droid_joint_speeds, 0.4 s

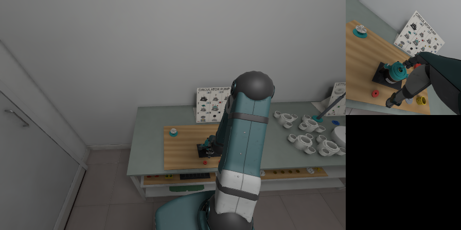R joints 24 41 139 -36 0, 434 -153 942, 0 0 -100, 91 -41 0, 96, tips 16 -11 123, 24 104 125, 7 106 126. Torso joints 787. Camera 18 159 1739, 67 -12 -73, -18 -98 0

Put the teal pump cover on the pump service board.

[0.05, 0.08, -0.51, 0.43, -0.01, 0.00, 0.000, 0.000, 0.000, 0.000, 0.000, 0.000, 0.000, 0.000, 0.000, 0.000]
